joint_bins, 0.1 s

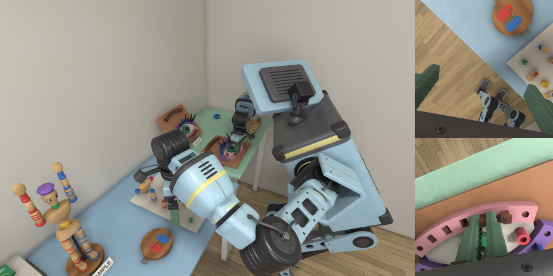R joints -30 132 62 134 95 -72 -79, 392 -195 786, 1 0 -100, 34 94 0, 8. L joints 150 64 -86 91 -79 114 -130, 501 427 997, 1 0 -100, 34 -94 0, 110. Torso joints 262. Base. Camera 299 818 1492, 22 -82 -53, -97 -26 -1

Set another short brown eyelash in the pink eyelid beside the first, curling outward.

128 128 128 128 128 128 128 54 128 128 128 128 128 128 128 255 128 128 128 128
